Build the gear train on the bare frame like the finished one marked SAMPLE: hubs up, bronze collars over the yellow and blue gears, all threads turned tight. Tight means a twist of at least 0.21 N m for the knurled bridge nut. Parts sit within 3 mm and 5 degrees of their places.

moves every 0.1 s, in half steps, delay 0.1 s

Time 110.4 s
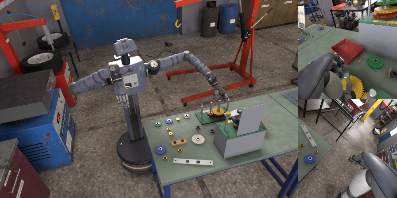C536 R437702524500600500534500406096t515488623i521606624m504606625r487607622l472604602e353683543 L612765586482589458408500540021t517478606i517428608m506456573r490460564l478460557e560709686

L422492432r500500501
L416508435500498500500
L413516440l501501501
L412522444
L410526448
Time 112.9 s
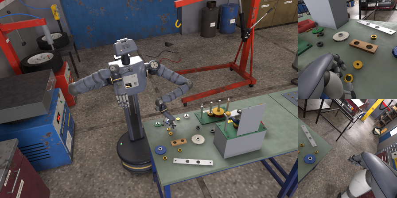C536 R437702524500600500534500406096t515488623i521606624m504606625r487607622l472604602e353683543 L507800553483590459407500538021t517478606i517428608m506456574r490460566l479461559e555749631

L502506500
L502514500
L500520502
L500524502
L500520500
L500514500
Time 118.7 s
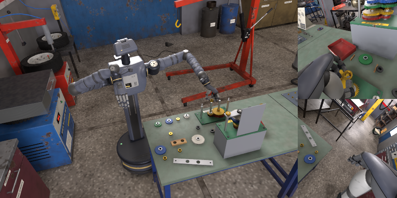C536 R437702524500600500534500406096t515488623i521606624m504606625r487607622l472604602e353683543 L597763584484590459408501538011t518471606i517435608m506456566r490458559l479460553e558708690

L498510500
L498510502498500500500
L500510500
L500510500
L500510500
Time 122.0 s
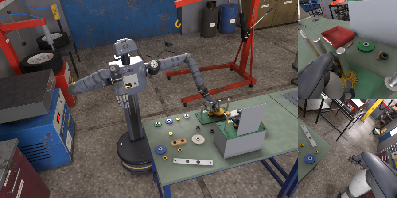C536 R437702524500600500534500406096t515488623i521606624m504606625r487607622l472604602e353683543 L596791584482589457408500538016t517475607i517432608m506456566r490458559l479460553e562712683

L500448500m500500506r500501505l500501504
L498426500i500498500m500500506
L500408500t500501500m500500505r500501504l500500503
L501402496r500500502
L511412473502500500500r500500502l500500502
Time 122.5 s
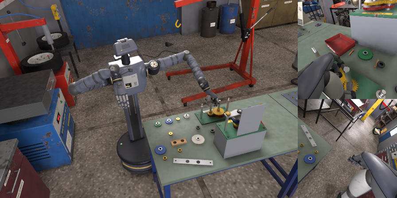C536 R437702524500600500534500406096t515488623i521606624m504606625r487607622l472604602e353683543 L597773584483589457407500538021t517478606i517428608m506456573r490460564l478461557e559709688

L521436449506498499500m500500501
L530482425513496495500l501500501
L536524414521494494500l501500501
L536548412525492491500e527554379
L534556414526492489500e516544373
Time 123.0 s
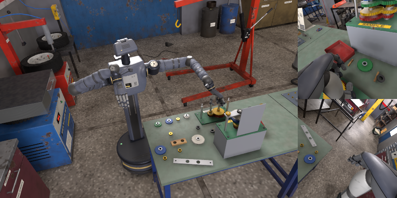C536 R438702524500600500534500406096t515488623i521606624m504606625r487607622l472604602e353683543 L604766567486593467406498535021t517479607i517428608m506456574r490459566l479461559e564716673

L531562419528492488500
L530568423530490488500
L529574427528490488500
L529578429524492489500
L525576440518494490500
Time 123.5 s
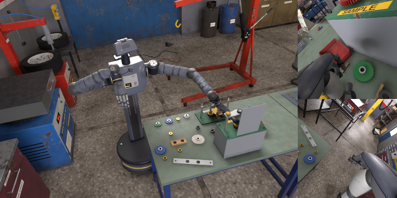C536 R437702524500600500534500406096t515488623i521606624m504606625r487607622l472604602e353683543 L613784547496600492404498527021t517479607i517428608m506456574r490459566l479461560e564727638

L519568453513496491500
L513552473
L508534488
L504516499
hold
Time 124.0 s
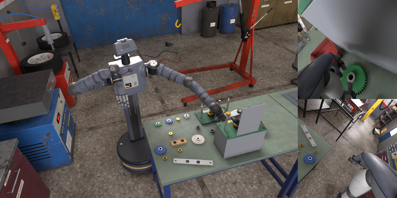C536 R437702524500600500534500406096t515488623i521606624m504606625r487607622l472604602e353683543 L616798539499600500403499525021t517479607i517428608m506456574r490459566l479461560e555734616

hold
hold
L502508500502500500500
L504516497
L502522498
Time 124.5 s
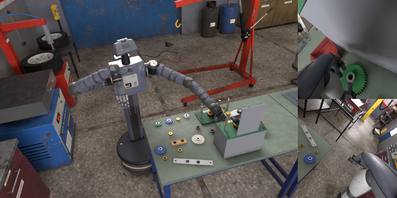C536 R437702524500600500534500406096t515488623i521606624m504606625r487607622l472604602e353683543 L617799539500600500403500525021t517479607i517428608m506456574r490459566l479461560e555734615

L500524500
L500520500
L500514498
L500506500
hold
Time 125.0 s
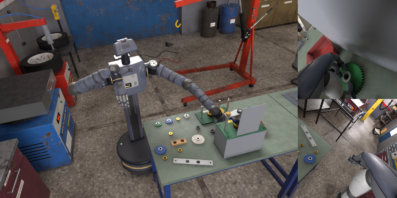C536 R437702524500600500534500406096t515488623i521606624m504606625r487607622l472604602e353683543 L617804539500600500403500525021t517478606i517428607m506456574r490459566l479461560e552737612

hold
Lt500496500i500503501
Lt500488500i501511501
Li501511501
Lt500495500
Lt501495496i501505496m500500499r500500499l500500499
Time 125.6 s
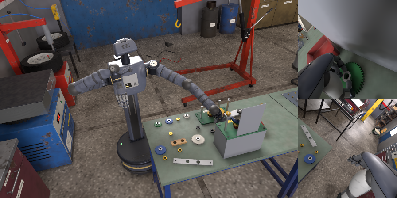C536 R437702524500600500534500406096t515488623i521606624m504606625r487607622l472604602e353683543 L617803539500600500403500525012t517473608i517435608m506457574r490459566l479461560e552737613

Lt502485492i503514491m500500497r500500497l500500497
Lt503477488i505520487
Lt502478490i504519489m500500497r500500497
Lt503475488i505523487m500500497r500500497l501499498
Lm500500497l501499498
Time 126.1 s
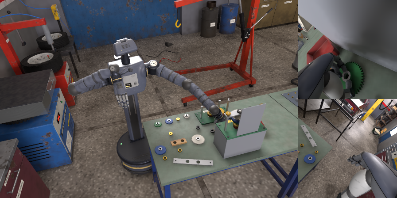C536 R437702524500600500534500406096t515488623i521606624m504606625r487607622l472604602e353683543 L617804539500600500403500525012t517473606i517435607m506456571r490460563l479461557e552737612

Lt503475487m500500497r500500497l501499498
Lm500500497r500499497l500500498
hold
Li505523486m500500497r500499497l500500498
hold
hold
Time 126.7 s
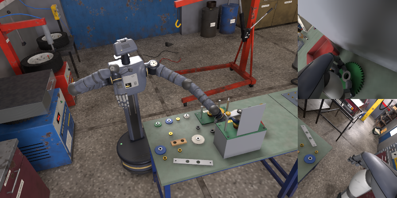C536 R437702524500600500534500406096t515488623i521606624m504606625r487607622l472604602e353683543 L617803539500600500403500525012t517473607i517435607m506456565r490459558l479460553e552737612

Lm500499498r500499499l500499499
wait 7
L500500500
L500490502
L501468504
L500444508t503477488i505521487r499499499l500500499e526470528
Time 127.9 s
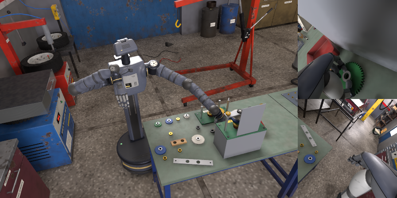C536 R438702524500600500534500406096t515488623i521606624m504606625r487607622l472604602e353683543 L617803539500600501403500525012t517472607i517435608m506455563r490458557l478459552e553737613

L498420519t503475486i505523485
L496404533500504500500
L497400547500506500500
L497408560500506500500
L497416568500508500500
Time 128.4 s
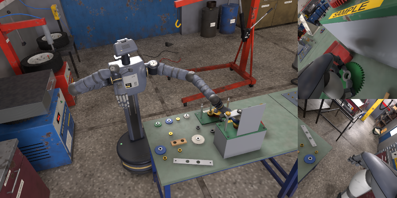C536 R438702524500600500534500406096t515488623i521606624m504606625r487607622l472604602e353683543 L616781547501600501404501528012t518472607i518435608m506455563r489457556l478459551e561728627

L496422574500508502500
L496428582500508502500
L495436589498508502500
L496444593498508500500
L496454595500508500500
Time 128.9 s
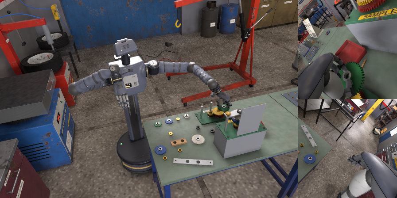C536 R438702524500600500534500406096t515488623i521606624m504606625r487607622l472604602e353683543 L615763568500600500406500534012t519472607i518435608m506455563r489457556l478459551e567720652

L495470591
L495484580500504502500
L497500556
L497510529
hold
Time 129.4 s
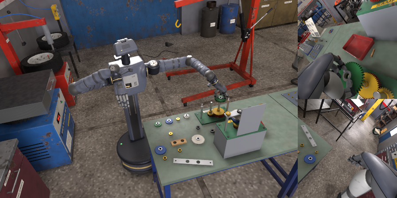C536 R438702524500600500534500406096t515488623i521606624m504606625r487607622l472604602e353683543 L614760588500600500408500538012t519472607i518435608m506455563r489457556l478459551e565715673

L500500500
hold
hold
hold
Lt501476487i505524484
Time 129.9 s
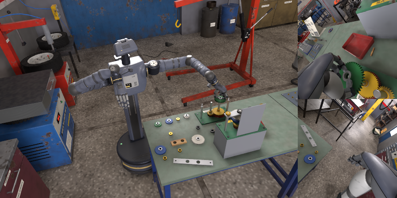C536 R438702524500600500534500406096t515488623i521606624m504606625r487607622l472604602e353683543 L614761588500600500408500538012t519472607i518435608m506455563r489457556l478459551e564714674

L498496500
hold
hold
L498496502
L498500502500500498500
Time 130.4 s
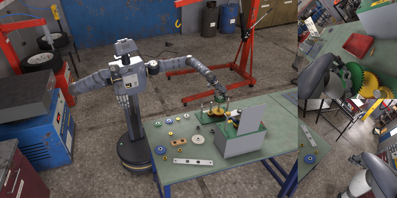C536 R438702524500600500534500406096t515488623i521606624m504606625r487607622l472604602e353683543 L614761589500600500408500538012t518472607i518435608m506455563r489457556l478459551e564714675

L496504503499500496500
L496506501
L498506500
L500506500
L500506500
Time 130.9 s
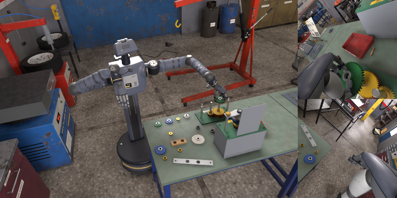C536 R438702524500600500534500406096t515488623i521606624m504606625r487607622l472604602e353683543 L614763589502600500408501538012t518472607i518435608m506455563r489457556l478459551e564714675

L498506500
L498506500
hold
hold
hold
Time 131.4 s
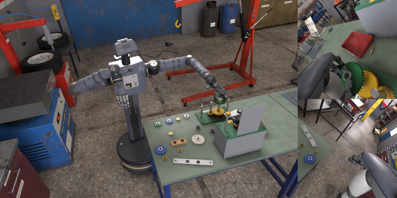C536 R438702524500600500534500406096t515488623i521606624m504606625r487607622l472604602e353683543 L614765589501600500408501538012t518472607i518435608m506455563r489457556l478459551e564715675

L498506500
L498516502498500500500
L498526502491500504500
L498530502483500507500
L499530504479500508500
L499526504479500508500
